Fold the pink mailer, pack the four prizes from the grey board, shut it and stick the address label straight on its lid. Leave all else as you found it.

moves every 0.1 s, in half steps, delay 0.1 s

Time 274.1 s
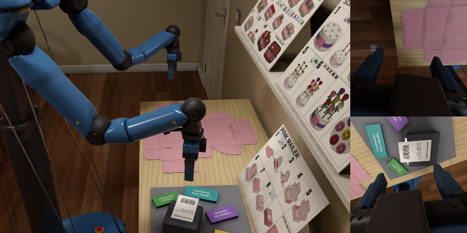C533 R518701479500600500484500401094e443667488 L503713685500600500484500401094e444669633

hold
B500503502
B501511506
B501521511
B502531517
B502540522
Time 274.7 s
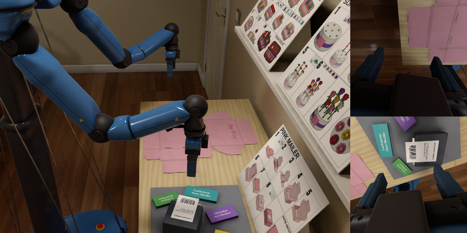C533 R523701494500600501489501401094e446667498 L499712699500600501488501401094e443669643

B503546526
B502551528
B502553529
B502553529
B503550529
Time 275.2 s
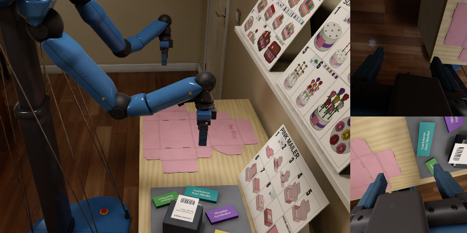C533 R533701540500600500500500400094e456667533 L487713741500600500499500400094e438669677

B502546526
B502540522
B502533518
R499500494 B502523514
B501513508
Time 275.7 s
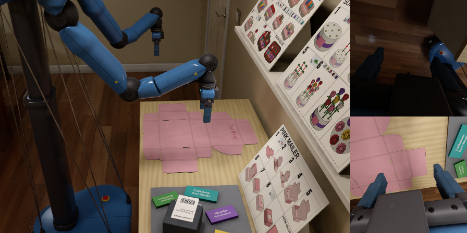C533 R537700570500600499507499400094e461667559 L477714767500600499507499400094e431669702

hold
hold
hold
hold
hold
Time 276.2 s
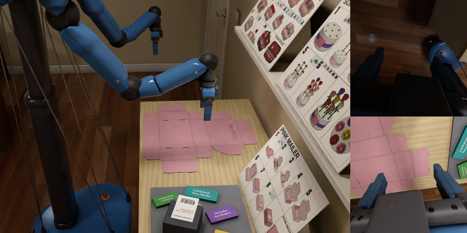C533 R537701568500600500507500400094e462667561 L477712765500600500507500400094e431669703

hold
R499502503 L499506503
R499516498e500516500 L499514498e500516500
R500532496e500534500 L500528496e500534500
R500540496e500542500 L500538496e500542500
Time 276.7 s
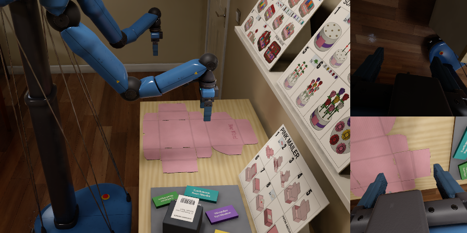C533 R537705569500600500507500400094e462671561 L477717766500600500507500400094e431673703

R502536499e502538499 L500536500e500538500
R501524502e500526500 L501526502e501526502
hold
hold
L497498499
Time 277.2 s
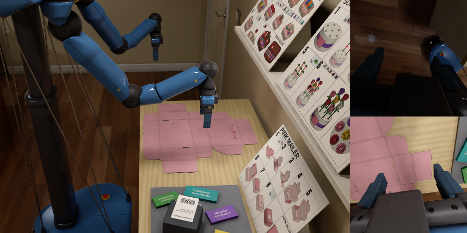C533 R537710569500600500507500400094e462676561 L477722767500600500507500400094e431679703

hold
hold
R501550493500500500460 L526512456500500500460
R500598487500500500460 L551524413500500500460
R499616482500500500460 L561530394500500500460
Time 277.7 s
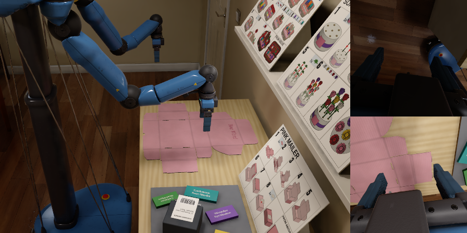C533 R537720568500600500507500400091e459678560 L482725757500600500507500400084e431681697

R502616478500500500460 L561528394500500500460
R501616481500500500460 L561528397500500500460
R500606484501500497460 L560528400500500500460
R500564491501500497460 L560528400499500498460
R498520496499500498466 L557528399
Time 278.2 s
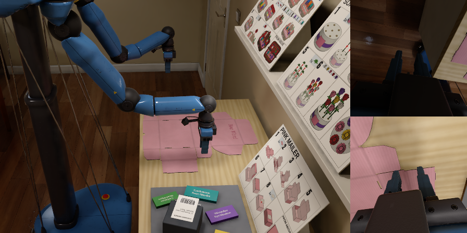C533 R538748563500600500507500400019e458679558 L500733729500600501507501400012e434685684

L559528398
R498500501 L559528398
L561526399
L561528399
L559528398
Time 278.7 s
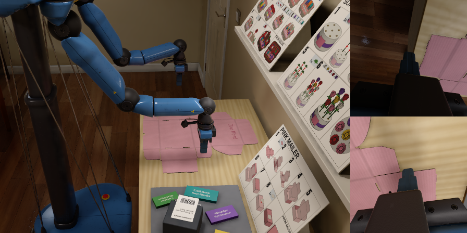C533 R537748563500600500507500400000e458679558 L516741700500600501507501400000e440684675

L559528398
L560526400
L556524406
L535514443
L512504480
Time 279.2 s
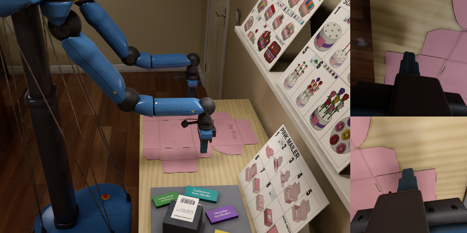C533 R538748563500600500507500400000e458679558 L531748676500600501507501400000e451678668

hold
L497498504
hold
hold
R501500497
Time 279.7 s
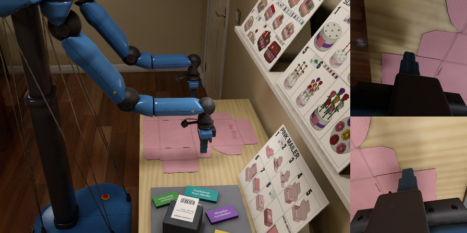C533 R537748563500600500507500400000e458679558 L530748676500600500507500400000e451679668

hold
hold
hold
R498520505 L500522496
R500542509 L500544491
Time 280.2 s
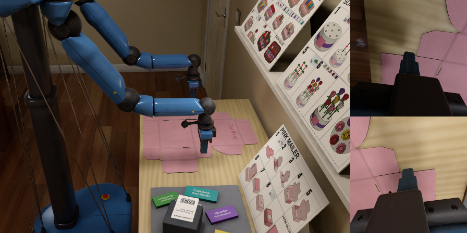C533 R537751564500600500507500400000e459679558 L530751675500600500507500400000e452678668

R501550511 L501550490
R502548508 L502548492
R500540504 L499540494
R500528504 L497526495500500500500
R499514507 L501512493
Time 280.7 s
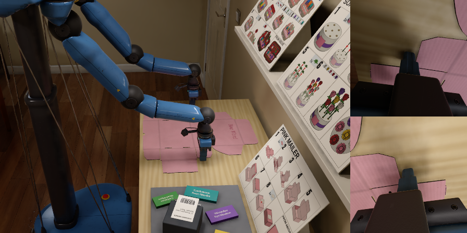C533 R538762566500600500507500400000e463676559 L530761674500600500507500400000e455676667

R497506511 L501506490
R496504514 L500504487
R497506515 L500504484
R499504512 L501504488
L501502493
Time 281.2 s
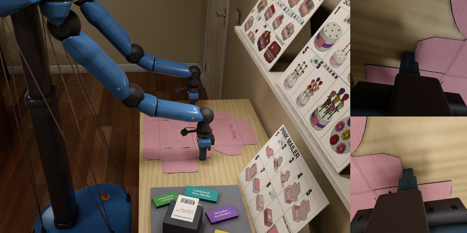C533 R537762567500600499507499400000e463675560 L531762672500600501507501400000e456675666

R500502509 L501500493
R500498509 L501498493
R499490507 L501488493
R498480508 L500478491
R497468511 L499470489
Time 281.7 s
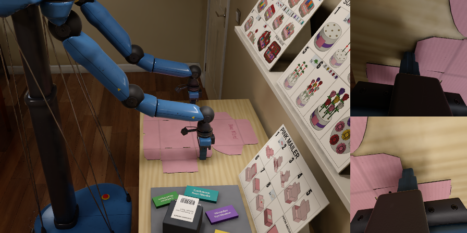C533 R538760568500600499507499400000e461677560 L531759672500600501507501400000e454676666

R497462515 L499462485
R498460517 L499460482
R499466514 L500466484
R500488496 L500488504
R502512474 L498514526
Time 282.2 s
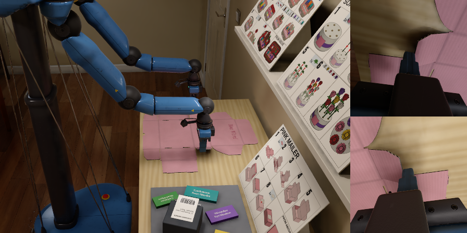C533 R537752570500600499507499400000e459678561 L531751670500600501507501400000e452678665

R503540471 L498542530
R503556480 L499556519
R500540496 L499540503
R500512509 L501512490
R498496517 L500494484
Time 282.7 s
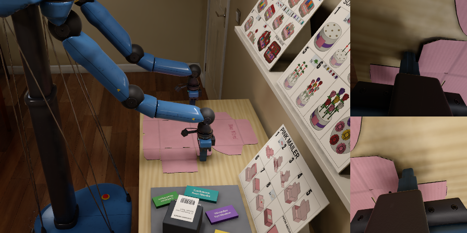C533 R538761567500600500507500400000e462676560 L531761672500600500507500400000e455676667

R497486515 L499484485
R496470518 L498472483
R498458522 L499460478
R498456530 L502456470
R497460540503500501500 L503460460
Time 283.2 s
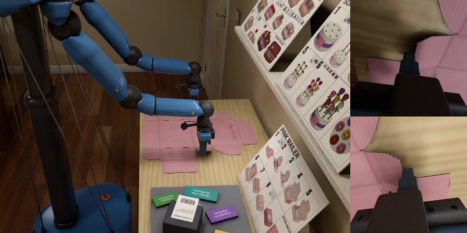C533 R537751572500600499507499400000e459678561 L531751667500600501507501400000e453678664

R496466548505500502500 L504466452496500500500
R496474552507500501500 L504474448493500499500
R496488552507500501500 L504488448491500500500
R498496547507500501500 L504496452491500500500
R497502545508500502500 L503502455491500500500
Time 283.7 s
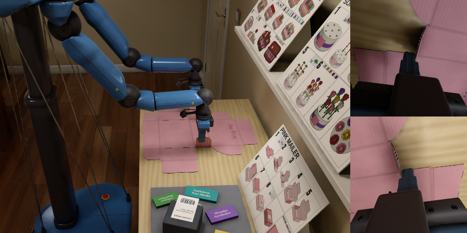C533 R536746584500600504507504400000e459678565 L532746655500600496507496400000e452678661

R496506543510500501500 L502506458491500500500
R496514543511500499500 L503514455490500499500
R497524545512500501500 L502524453488500499500
R497532540512500501500 L502532461488500499500
R498536535512500501500 L503536467490500499500
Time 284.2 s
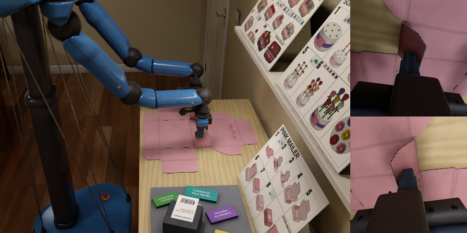C533 R535751596499599514507514401000e460676568 L532751644501599486507486401000e454677658

R499538528510500501500 L503538471490500499500
R500536521509500500500 L502536478490500499500
R499528512506500499500 L501528488493500499500
R498518505 L500518496
R500506500 L500506500
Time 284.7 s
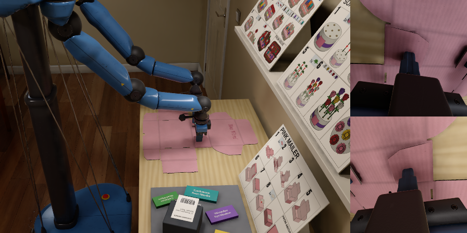C533 R535759600499598520507520402000e464674569 L533759639501598480507480402000e458674657

R499496498 L499496503
R501478488496500502500 L499476510505500502500
R501458477489500501500 L499456523510500501500
R502450461486500499500 L498450538513500500500
R501452447485500497500 L494454553516500500500
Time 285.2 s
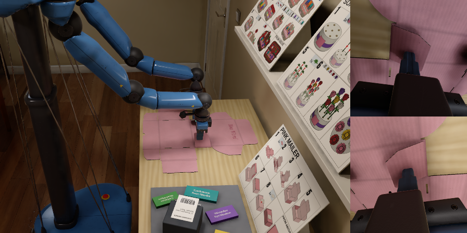C533 R536752595499599514507514401000e460676568 L533752644501599486507486401000e454677658

R503470437484500500500 L494470565517500502500
R504486427484500500500 L491486573515500503500
R496494409487500500500 L484494588512500501500
R483496393491500500500 L472496604509500500500
R468498390496500500500 L452500605
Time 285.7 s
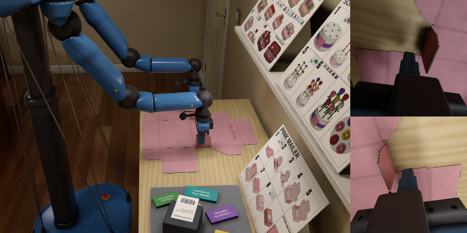C533 R535747573500600502507502400000e456680561 L529747666500600498507498400000e449680664

R452502394496500500500 L440502600504500500500
R438508402 L426508590
R429512406 L417512583
R426514408 L416514579
R430512417 L421512572
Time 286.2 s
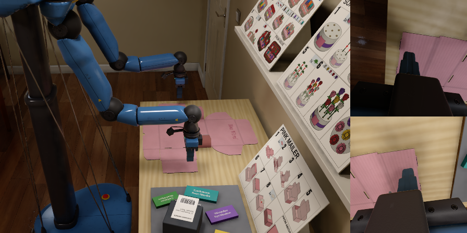C533 R518749545500600500507500400000e438688552 L508749691501600499507499400000e431688670

R457508450 L451508544
R487504484 L483502516
hold
L504502498
hold
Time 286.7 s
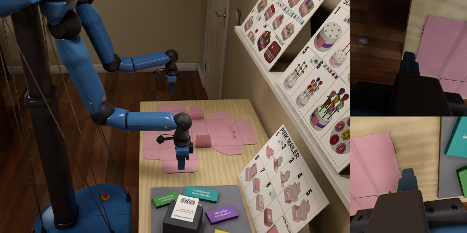C533 R513751539500600500507500400000e434690551 L502751697500600500507500400000e426690671

hold
hold
L499498498
hold
hold
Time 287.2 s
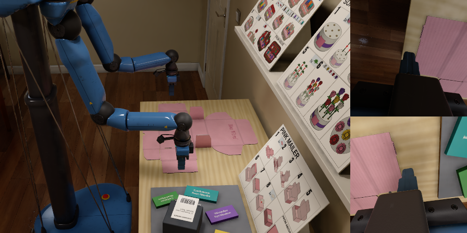C533 R512751539500600500507500400000e434690551 L502750697500600500507500400000e426690671

hold
R500532504 L499532494
R498560508 L499562489
R498554508 L500554491
R498534505 L502532495
